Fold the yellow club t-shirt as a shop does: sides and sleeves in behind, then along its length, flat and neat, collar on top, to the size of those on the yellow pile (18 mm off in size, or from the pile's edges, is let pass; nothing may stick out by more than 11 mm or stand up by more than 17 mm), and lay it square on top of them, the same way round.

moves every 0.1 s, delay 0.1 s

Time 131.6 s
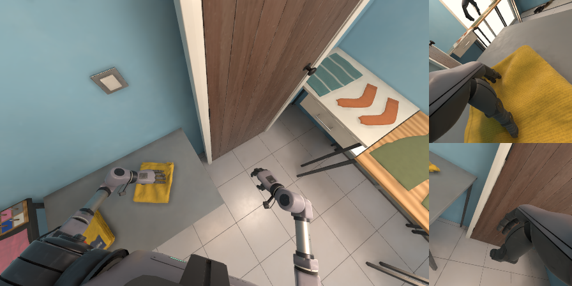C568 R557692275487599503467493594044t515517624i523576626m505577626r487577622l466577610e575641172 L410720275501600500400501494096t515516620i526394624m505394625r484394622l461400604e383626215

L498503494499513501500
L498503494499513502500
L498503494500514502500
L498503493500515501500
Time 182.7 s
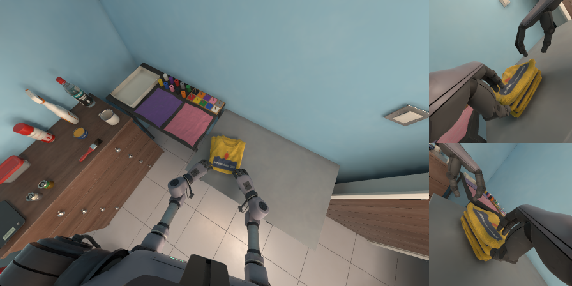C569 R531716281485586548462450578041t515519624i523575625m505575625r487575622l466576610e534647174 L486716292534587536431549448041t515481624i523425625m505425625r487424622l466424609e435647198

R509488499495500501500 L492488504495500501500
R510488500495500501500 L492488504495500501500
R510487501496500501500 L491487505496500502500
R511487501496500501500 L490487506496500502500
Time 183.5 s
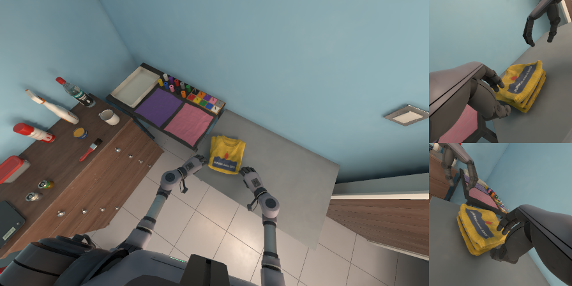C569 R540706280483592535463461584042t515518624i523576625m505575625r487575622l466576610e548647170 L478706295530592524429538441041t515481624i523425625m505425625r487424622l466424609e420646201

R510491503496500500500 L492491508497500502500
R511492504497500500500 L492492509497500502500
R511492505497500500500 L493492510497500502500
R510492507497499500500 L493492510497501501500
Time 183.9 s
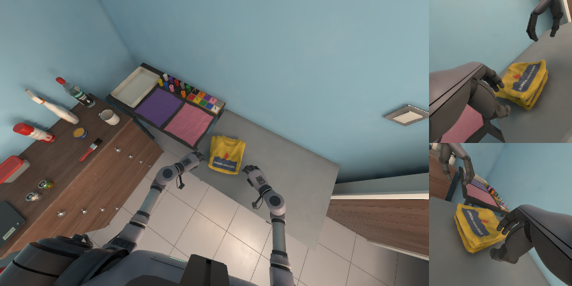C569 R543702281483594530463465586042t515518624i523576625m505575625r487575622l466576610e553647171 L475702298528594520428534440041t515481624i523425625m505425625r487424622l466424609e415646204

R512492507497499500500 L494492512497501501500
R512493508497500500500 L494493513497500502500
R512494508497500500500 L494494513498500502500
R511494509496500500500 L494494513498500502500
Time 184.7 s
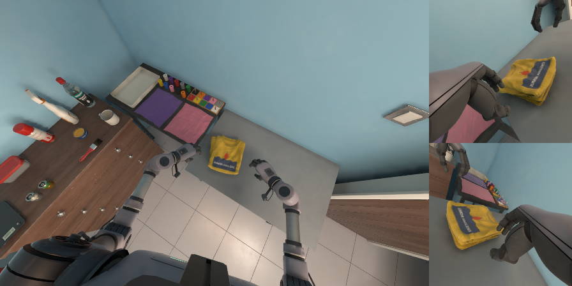C569 R552697288483596522462473589042t515518624i523576625m505575625r487575622l466576610e564647179 L469697308524596512426526438041t515481624i523425625m505425625r487424622l466424609e409646216

hold
hold
hold
B503502501
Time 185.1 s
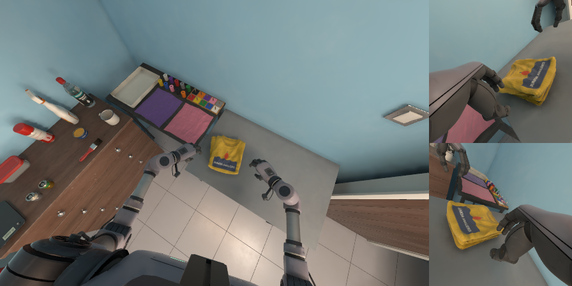C569 R552697288483596522462473589042t515518624i523576625m505575625r487575622l466576610e564647179 L469697308524596512426526438041t515481624i523425625m505425625r487424622l466424609e409646216

B513508503
B526516505
B538524507
B545529509
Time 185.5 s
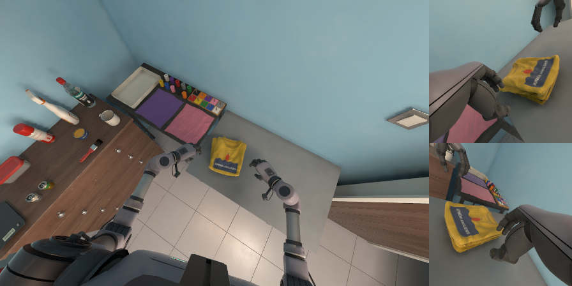C569 R552697287483596522464474589042t515518624i523576625m505575625r487575622l466576610e562647179 L470698308524596512425526439041t515481624i523425625m505425625r487424622l466424609e407646219

B548531510
B546530510
B539526508
B528519506
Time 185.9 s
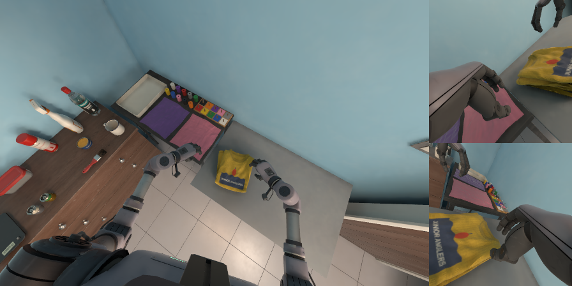C568 R552697295483596522463473589042t515518624i523576625m505575625r487575622l466576610e562647188 L469697316524596512426526439041t515481624i523425625m505425625r487424622l466424609e407646226

B516510503
hold
hold
hold
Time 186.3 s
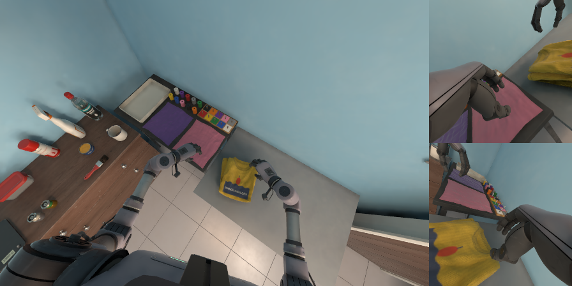C568 R555699286483596522464474589042t515518624i523576625m505575625r487575622l466576610e564648177 L472699308524596512425526439041t515481624i523425625m505425625r487424622l466424609e410647217

hold
hold
hold
Lt501500500
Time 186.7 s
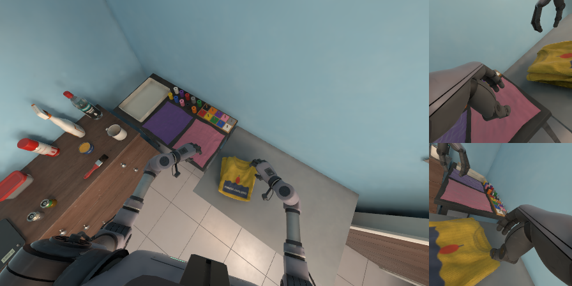C569 R555699285483596522463473589042t515518624i523576625m505575625r487575622l466576610e566648176 L473699306524596512425526439041t515481624i523425625m505425625r487424622l466424609e411647215

Lt516493501i501489500m500495501
Lt540474494i503468496m500478503r499488501l499496500
Lt551453478i506445482m500452498r497471499l496483497
Lt537438461i505450477m500439485r495444485l494471491
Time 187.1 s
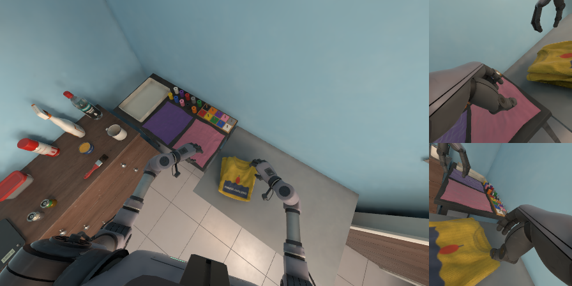C569 R555699285483596522463473589042t515518624i523576625m505575625r487575622l466576610e566648176 L473699306524596512425526439045t543468623i525403624m505411628r486417623l465422609e411647215

Lt502437456i504465476m500452480r495449480l492464481
Lt484458470m500474484r497469483l494472480
Lt484480487i501493493m500489491r499489491l496484486
Lt491494497m500492492r499492492l498493493
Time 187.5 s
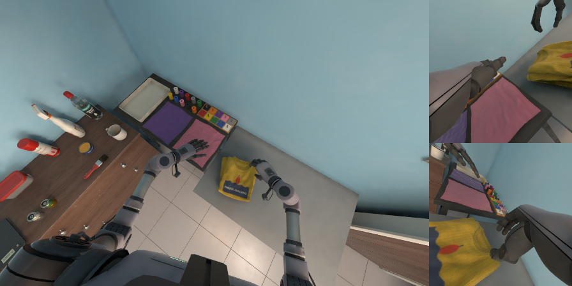C569 R555699285483596522463473589042t515518624i523576625m505575625r487575622l466576610e566648176 L473699306524596512425526439028t558398576i530358598m505352608r481362604l456381588e411647215

Lt498499499i500499499l499497497
R497500502499498499500 L500501500500501500500t500499499m500496495
R493500504498496499500 L500502501500502501500t500500499
R491500507498494498500 L499503502500503501500
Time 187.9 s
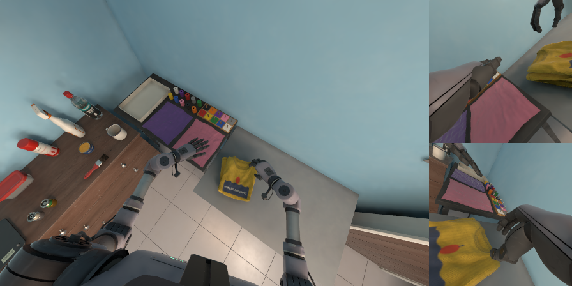C569 R554699286484597520461475588042t515518624i523576625m505575625r487575622l466576610e565649178 L473699306523597512424526440029t556396574i530357597m505347602r480355598l456378585e412647216

R490500507498494498500 L499503501500504501500t499500500
R489501506497493498500 L499504500500504501500
R488502506497492498500 L499504501500504501500
R487502508497492498500 L500504502500504501500
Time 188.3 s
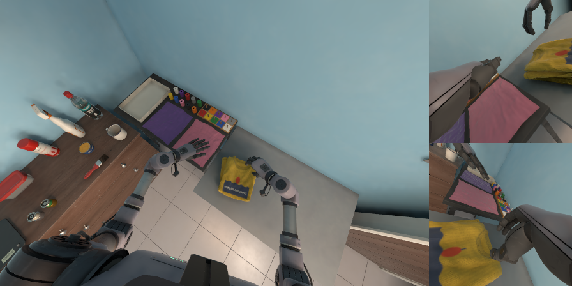C569 R550699288485598515451480585042t515518624i523576625m505575625r487575622l466576610e563650184 L472701306523597510421525444030t555396574i530357597m505346602r480355598l456378585e412648218

R487502508496492498500 L499504502500504502500
R487502509496491497500 L499506501499505502500
R487503508496491497500 L499505501500505502500
R486504509496490497500 L499505501500505501500
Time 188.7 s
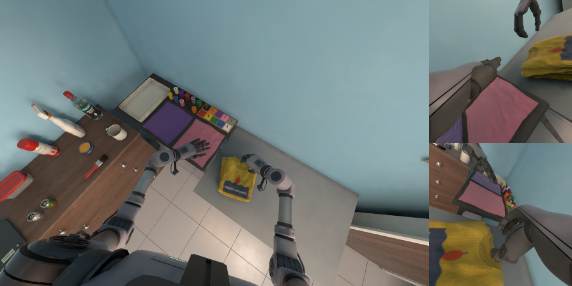C569 R544700292487599508440486579042t515518624i523576625m505575625r487575622l466576610e559651192 L472703307521597509416522450030t555396574i530357597m505346602r480355598l456378585e413648220

R485505509496490497500 L499506501500505501500
R485505509496490497500 L499506502500506502500
R485505508496489497500 L500506502500506502500
R486506509496489496500 L500506502499506502500
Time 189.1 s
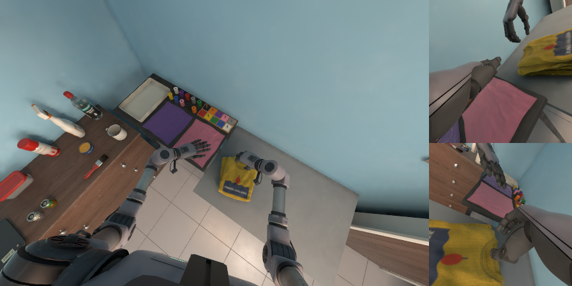C569 R538703295492600500427494569042t515518624i523576625m505575625r487575622l466576610e554651202 L472706307519598507412520457030t555396574i530357597m505346602r480355598l456378585e414648223

R486506509496489496500 L499506502499506502500
R485507509496490497500 L498506502500506502500
R484508508497491497500 L499506501500506502500
R484511508498492496500 L499506501500506502500
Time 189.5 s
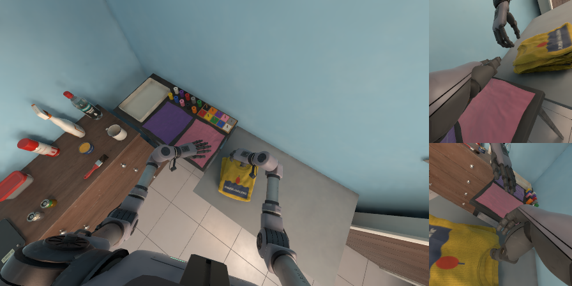C569 R532706298497600494419501558042t515518624i523576625m505575625r487575622l466576610e551650210 L471708308517598505408518464030t555396574i530357597m505346602r480355598l456378585e415648226

R484513509499492496500 L499506502500506502500
R485514508499492497500 L499506502500506502500
R487514507499493497500 L500506502500506502500
R489514506499493497500 L500506501499506502500
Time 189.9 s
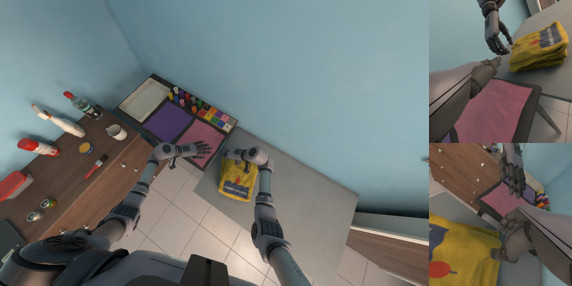C569 R526711301503600492413506548042t515518624i523576625m505575625r487575622l466576610e547647218 L470711309514599504405515473030t555396574i530357597m505346602r480355598l456378585e416648230

R492513504499493497500 L499506501499506502500
R496512502499495497500 L499506502500506501500
R499510501500497498500 L499506501500505501500
R500510499 L499505501500505502500
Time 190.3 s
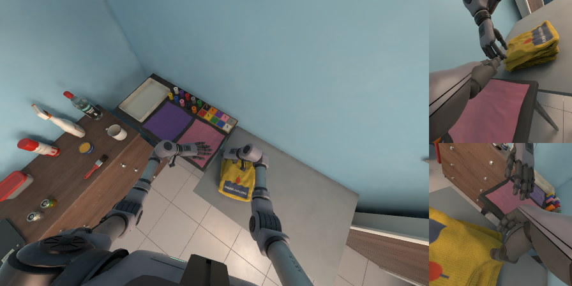C569 R523717303508599491409511540042t515518624i523576625m505575625r487575622l466576610e545645225 L470714309512599502402512482030t555396574i530357597m505346602r480355598l456378585e418648235

R500509500500499499500 L499505502500505502500
R500508501 L499505502500505502500
R500507501 L499505501500505502500
R500508499499500499500 L499505501500504501500
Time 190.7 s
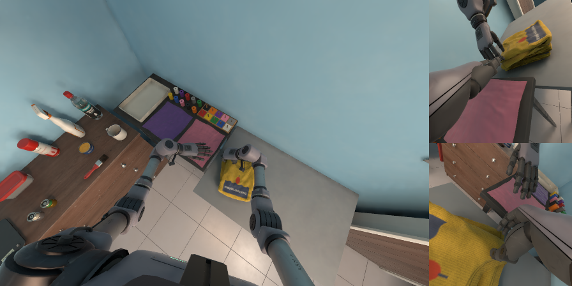C569 R523721303509599491409512539042t515518624i523576625m505575625r487575622l466576610e545644227 L470716310509600501401509490030t555396574i530357597m505346602r480355598l456378585e420648238

R500507499 L500504501499504501500
R499506500 L500503501500504501500
R500505501 L500503501500503501500
R500504500 L499504500500503501500
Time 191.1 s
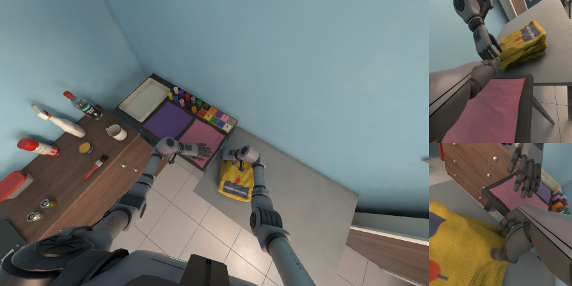C569 R523724303510599490409513539042t515518624i523576625m505575625r487575622l466576610e546643228 L469717310508600501400508495030t555396574i530357597m505346602r480355598l456378585e421647240

R500504500500499499500 L499503501500503501500
hold
hold
hold
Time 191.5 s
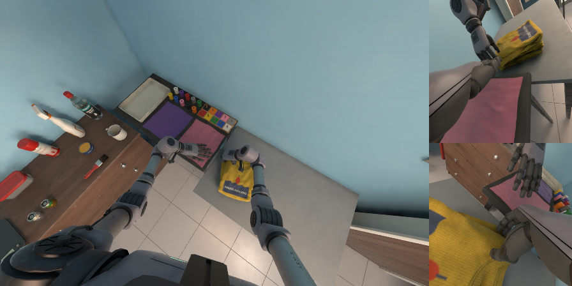C569 R523725303511599490409514538042t515518624i523576625m505575625r487575622l466576610e546643229 L469718310507600500400507498030t555396574i530357597m505346602r480355598l456378585e422647241

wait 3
R500502500
R500503500
R500502500
Rt500502500i500498500m500498500r500498499
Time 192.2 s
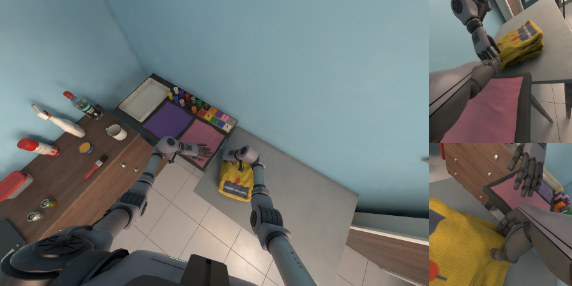C569 R523726303511599490409514538042t515518624i523576625m505575625r487575622l466576610e546643229 L469718310507600500400507498030t555396574i530357597m505346602r480355598l456378585e422647241

R501501500t500505500r500496499l501496500
R502501499t501515497i499493499m500496499r500495500l501494500
R502500499t502528492i499486497m500493498r500495500l501493500
R502500499t504536486i498480495m500489497r500496500l501495500
Rt503528488i499483495m500490497r500496500l501496500
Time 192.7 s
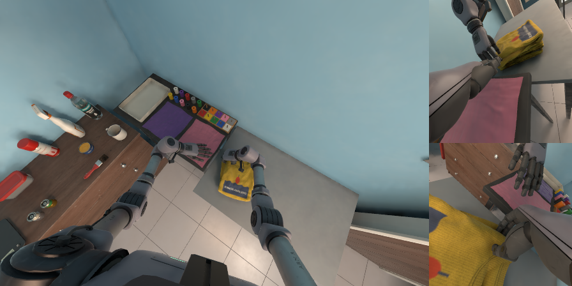C569 R524726303511599490409514538013t516539620i522565624m505569624r487569622l467570610e546643229 L469718310507600500400507498030t555396574i530357597m505346602r480355598l456378585e422647241

R502500499t501513495i499490497m500492498r501494500l501495500
R502500499t501505499i499492498m500495500r501494500l501495500
R502501499t500502500i499493498r500495500l501495500
Rt500501501i499493499r500496500l501496500
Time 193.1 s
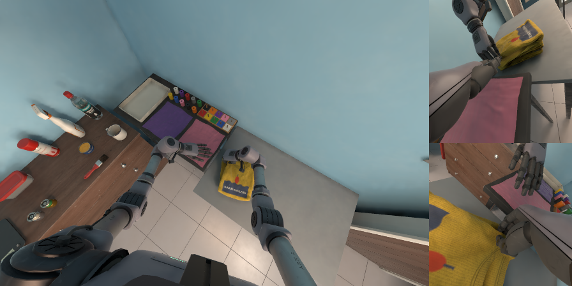C569 R525726302511599490409514538000t517547618i522562624m505563624r488563622l468564610e547643228 L469718310507600500400507498030t555396574i530357597m505346602r480355598l456378585e422647241

R502500499t500501501r500496500l501496500
R502500499m500497500
R502501499t500506498i499491497m500496499
R502501500t501513495i499488496m500494499r500498500l500498500
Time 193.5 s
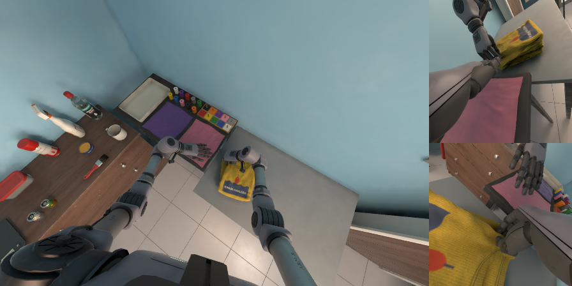C569 R525726302511599490409514538001t517545620i522561625m505561624r488559622l469560610e547643228 L469718310507600500400507498030t555396574i530357597m505346602r480355598l456378585e422647241

R502500500t502517492i499485495m500493498
R502500499t503522488i498481493m500491496r500498500
Rt503523487i498480492m500490496r500498500l500498500
R502500499t503524486i498479491m500489495r500497500
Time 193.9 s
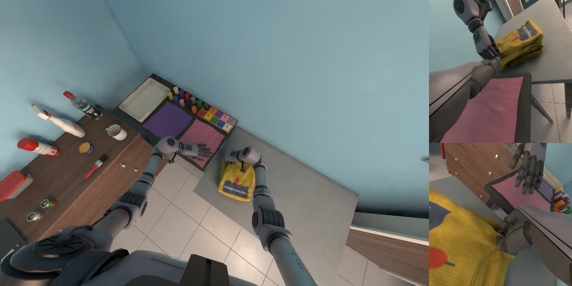C569 R526726302511599490409514538000t517546620i522561625m505560625r488558622l470558610e547643228 L469718310507600500400507498030t555396574i530357597m505346602r480355598l456378585e422647241

Rm500489496l500498500
R501501500t503525486
hold
R500500500i498478491m500489495r500498499l500499500
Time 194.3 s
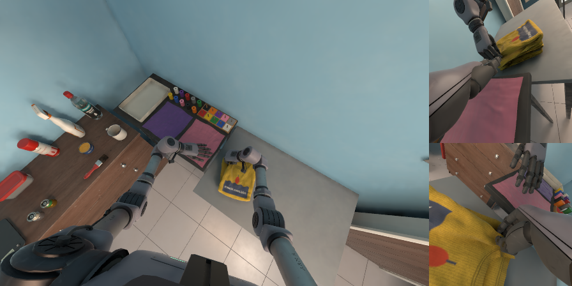C569 R527726301511599490409514538000t517547620i522561625m505559625r488556622l470556610e548643228 L469718310507600500400507498030t555396574i530357597m505346602r480355598l456378585e422647241

Rt503525485m500488495
Ri498477491l500499500
Rt503526485
Rr500498500l500499500
Ri498477490m500488495
Ri498476490r500498500l500499500
Rt504527484
Rm500488494l500499500
Rt504528484r500498500
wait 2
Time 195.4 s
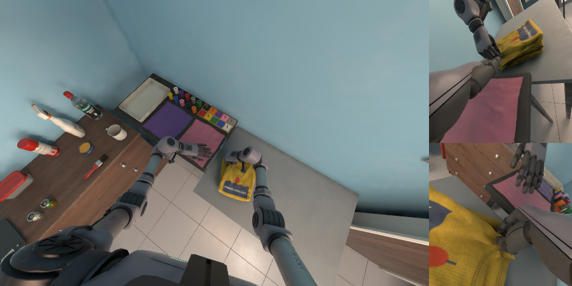C569 R527726301511599490409514538000t517546621i522561626m505559626r489553622l471554610e548644228 L469718310507600500400507498030t555396574i530357597m505346602r480355598l456378585e422647241

Rm500487494
Ri498475489l500499500
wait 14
R500497499500501501500
R501494499
R501492498500501501500
R501491499501501501500
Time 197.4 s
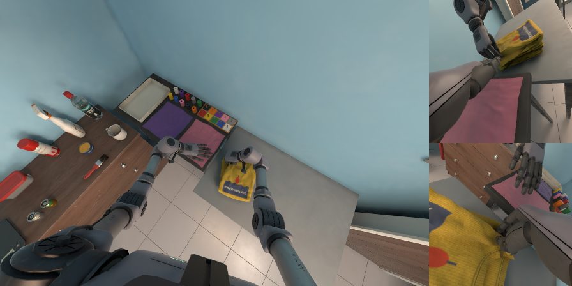C569 R527724301510599490409513539000t517546621i522561626m505558626r489553622l471553610e547644226 L469718310507600500400507498030t555396574i530357597m505346602r480355598l456378585e422647241

R501490498501501501500
R502489497500502501500
R503489497500502502500
R503489497500502502500
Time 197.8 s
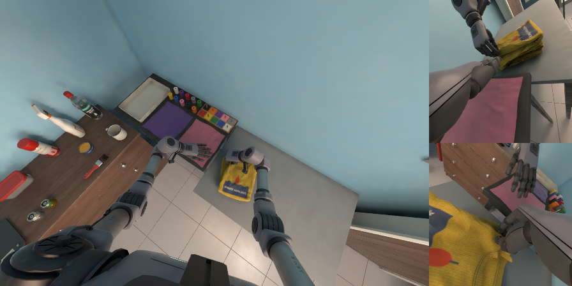C569 R527720300508599491410511541000t517546621i522561626m505558626r489553622l471553610e547646222 L469718310507600500400507498030t555396574i530357597m505346602r480355598l456378585e422647241

R503489497501502502500
R503489496501503502500
R505489494501503502500
R505490494501503502500
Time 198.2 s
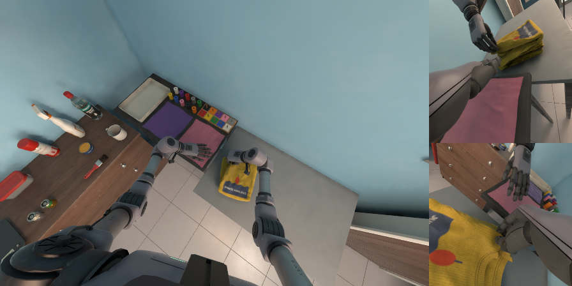C569 R529715299505600492411508545000t517546621i522561626m505559626r489553622l471553610e548648217 L469718310507600500400507498030t555396574i530357597m505346602r480355598l456378585e422647241

R505490494501503502500
R505490494501503502500
R505491494501503502500
R505492494501503502500
